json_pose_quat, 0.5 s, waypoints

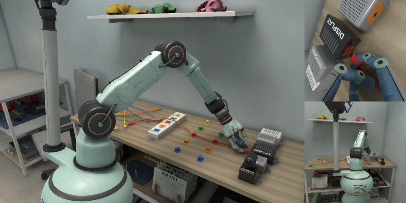R 471 -417 21, 7 -64 -77, -8 76 -64, 25, tips 0 28 102, 12 6 147, -19 6 150. Base. Camera -478 -604 622, 73 57 -37, 60 -80 -3
{"arm": {"position": [0.471, -0.417, 0.021], "rotation": [0.019, -0.048, 0.939, -0.341], "gripper": 0.025, "thumb": [0.000, 0.028, 0.102], "index": [0.012, 0.006, 0.147], "middle": [-0.019, 0.006, 0.150]}, "base": [0.000, 0.000, 0.000]}

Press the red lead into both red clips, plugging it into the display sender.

{"arm": {"position": [0.465, -0.405, 0.021], "rotation": [0.006, -0.011, 0.939, -0.344], "gripper": 0.010, "index": [-0.004, 0.003, 0.139], "middle": [-0.002, 0.003, 0.144]}}
